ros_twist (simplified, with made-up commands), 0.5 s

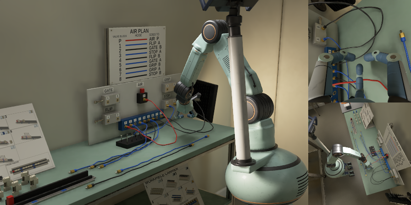R 478 -204 118, 39 -61 -69, -50 49 -72, 23, tips 0 -19 133, 17 10 133, -17 10 133. Base. Camera -790 1548 659, 63 -74 -21, -76 -65 1

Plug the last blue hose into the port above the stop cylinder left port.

twist: {linear: {x: -0.182, y: -0.034, z: -0.096}, angular: {x: 0.47, y: -0.05, z: -1.07}}
gripper: {position: 0.023}
thumb: {thumb_x: 0.000, thumb_y: 0.000, thumb_z: 0.000}
index: {index_x: 0.000, index_y: 0.000, index_z: 0.000}
middle: {middle_x: 0.000, middle_y: 0.000, middle_z: 0.000}
cmd_vel: {linear: {x: 0.000, y: 0.000}, angular: {z: 0.000}}
